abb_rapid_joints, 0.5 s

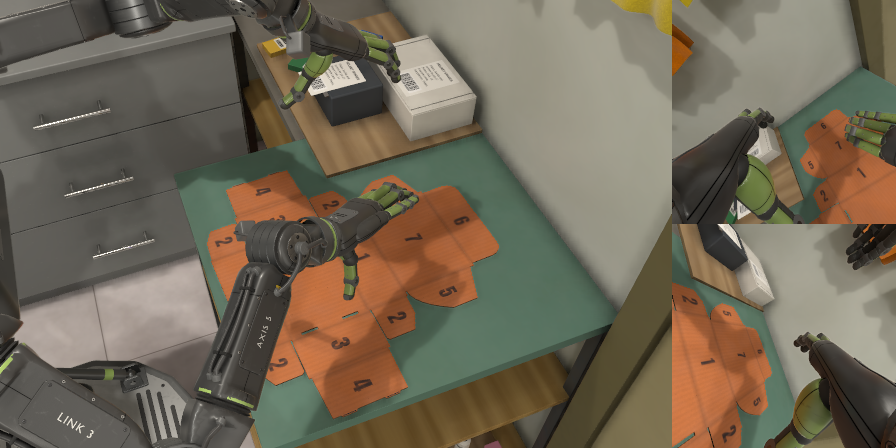R joints 44 38 -46 107 27 -59 9, 586 -147 894, 47 -13 -87, 73 62 30, 96, tips 15 -36 106, 21 130 107, 4 131 108, -13 130 104, -30 123 86. L joints 88 9 -61 77 47 -99 54, 590 9 1064, 0 0 -100, -100 0 0, 96, tips 15 37 106, 21 -129 107, 4 -131 108, -13 -131 104, -30 -123 86. Torso joints 371. Base. Camera 306 -730 1728, 22 60 -77, 93 -36 -1
T_ROB_R: MoveAbsJ [44.1,37.6,-45.8,107.4,26.6,-58.8,9.0], vmax, fine, tool0;
T_ROB_R: g_MoveTo 96.0;
T_ROB_R: Set_thumb [14.8,-36.4,106.1];
T_ROB_R: Set_index [21.0,129.7,107.1];
T_ROB_R: Set_middle [3.8,130.7,108.4];
T_ROB_R: Set_ring [-12.7,130.4,104.4];
T_ROB_R: Set_little [-30.3,122.9,86.1];
T_ROB_L: MoveAbsJ [88.0,9.3,-60.7,77.3,47.3,-98.6,54.4], vmax, fine, tool0;
T_ROB_L: g_MoveTo 96.0;
T_ROB_L: Set_thumb [15.4,36.6,106.1];
T_ROB_L: Set_index [21.1,-129.4,106.9];
T_ROB_L: Set_middle [3.9,-130.6,108.1];
T_ROB_L: Set_ring [-12.7,-131.0,104.5];
T_ROB_L: Set_little [-30.3,-122.9,86.0];
Set_torso [370.5];
Set_base [0.0,0.0,0.0];

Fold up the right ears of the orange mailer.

T_ROB_R: MoveAbsJ [43.6,26.7,-35.0,103.7,18.7,-84.7,17.3], vmax, fine, tool0;
T_ROB_R: Set_thumb [14.8,-36.6,105.9];
T_ROB_R: Set_index [21.0,129.7,107.0];
T_ROB_R: Set_middle [3.8,130.9,108.4];
T_ROB_R: Set_ring [-12.6,130.3,104.3];
T_ROB_R: Set_little [-31.0,124.7,83.5];
T_ROB_L: MoveAbsJ [88.0,9.3,-60.7,77.3,47.3,-98.5,54.4], vmax, fine, tool0;
T_ROB_L: Set_thumb [15.3,36.8,105.9];
T_ROB_L: Set_index [20.9,-129.8,107.5];
T_ROB_L: Set_middle [3.9,-130.7,107.4];
T_ROB_L: Set_ring [-12.6,-131.2,104.4];
T_ROB_L: Set_little [-30.9,-124.8,83.5];
Set_base [-0.1,0.0,0.0];
